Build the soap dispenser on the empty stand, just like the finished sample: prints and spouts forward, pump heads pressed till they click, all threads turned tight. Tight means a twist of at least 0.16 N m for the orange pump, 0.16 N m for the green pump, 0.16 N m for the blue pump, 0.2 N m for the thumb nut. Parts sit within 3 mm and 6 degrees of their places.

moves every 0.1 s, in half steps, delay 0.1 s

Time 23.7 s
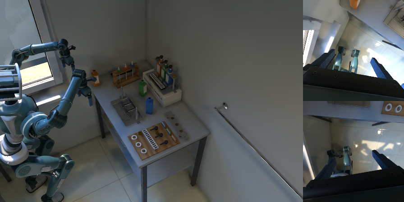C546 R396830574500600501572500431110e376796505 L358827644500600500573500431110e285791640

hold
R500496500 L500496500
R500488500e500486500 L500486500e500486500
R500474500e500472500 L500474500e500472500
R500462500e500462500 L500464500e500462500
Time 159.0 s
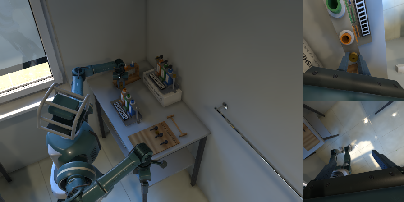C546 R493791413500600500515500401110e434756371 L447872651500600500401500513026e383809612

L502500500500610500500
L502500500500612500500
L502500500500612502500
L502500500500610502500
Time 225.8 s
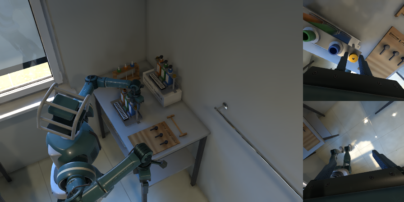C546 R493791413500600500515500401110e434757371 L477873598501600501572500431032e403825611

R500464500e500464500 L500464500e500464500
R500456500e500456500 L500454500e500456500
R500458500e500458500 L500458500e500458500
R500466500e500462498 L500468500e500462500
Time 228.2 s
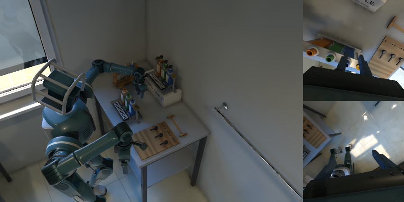C546 R470779432501600500499500400110e406746400 L484862618501600501561500420032e413814643

B493535478
B493533479
B494530480
B494527483
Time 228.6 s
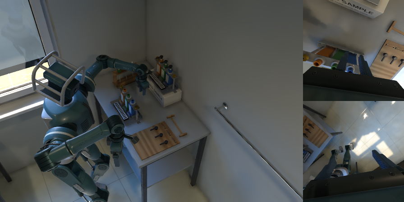C546 R462779441501600500493500400110e396746414 L488862626501600500555500417032e419814655

B495523485
B496519488
B497515490
B498510494
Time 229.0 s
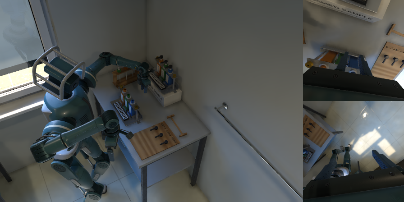C546 R458779447501600500489500401110e391746420 L491862630501600500552500415032e422814661

B499505497
hold
hold
hold
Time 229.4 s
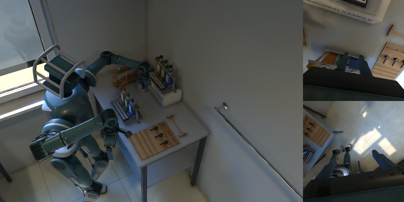C546 R457779448501600500488500401110e390746423 L491862631501600501552500414032e423814663

hold
L498498504500498500512
L494486521500490500500
L486474542500478500500
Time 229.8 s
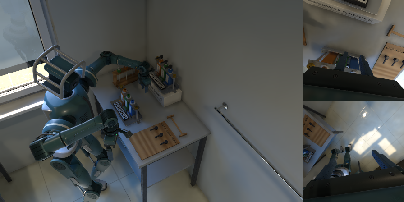C546 R457779448501600500488500401110e390746423 L491861631501600501553500415040e423814663

L477470571500462500500
L471474595500448500500
L468480606500444500500
L466484606500442500500
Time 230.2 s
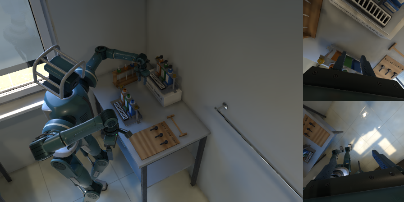C546 R457779448501600500488500401110e390746423 L486855648501600501577500436044e414806667

L466488606500442500500
L466490608500442500500
L464494608500442500500
L464496608500442500500
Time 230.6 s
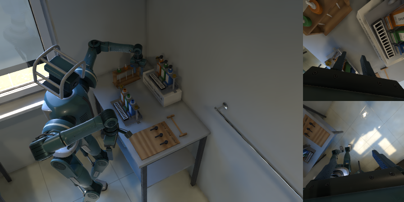C546 R457779448501600500488500401110e389746423 L478853672500600500597500475044e404795669

L466498608500442500500
L466500608502442502500
L466504608502444502500
L466508604500446500500
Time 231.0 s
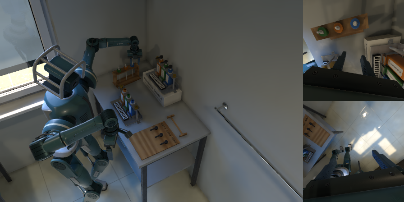C546 R457779448501600500488500401110e389746423 L470853698500600500597500524044e401791669

L470512587500452500500
L479516568502464500500
L488518541502478500500
L494518521502488500500
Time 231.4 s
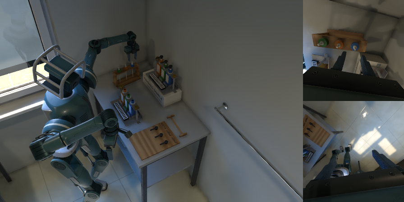C546 R457779448501600500488500401110e389746423 L465856713500600499587500550044e405796669

L499514508
L500510502
hold
hold
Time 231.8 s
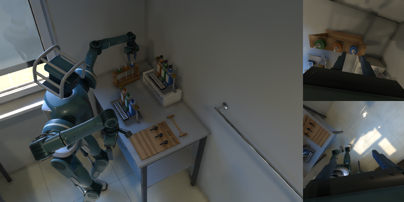C546 R457779448501600500488500401110e389746423 L465858714500600500586500552044e405796669

hold
hold
hold
L500520500
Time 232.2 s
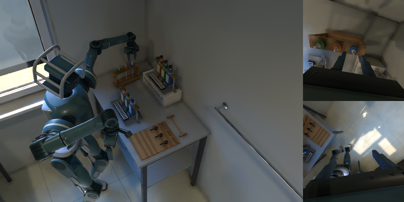C546 R457779448501600500488500401110e389746423 L465858714500600500586500552044e405796669

L500540500498500500500
L502552498
L502552500
L500542500
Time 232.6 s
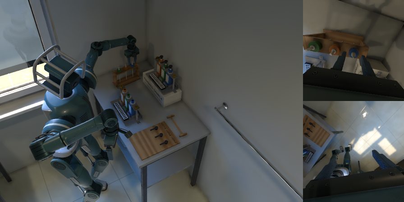C546 R457779448501600500488500401110e389746423 L465867714500600499586500552044e407798668

L500528500
L500514500
hold
hold
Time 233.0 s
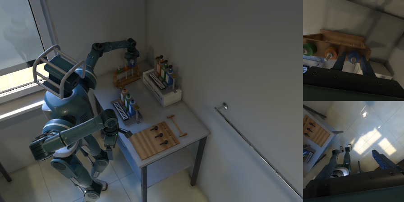C546 R457779448501600500488500401110e389746423 L465872714500600499586500552044e408801668

L500500500500500500477
L500500500
hold
hold
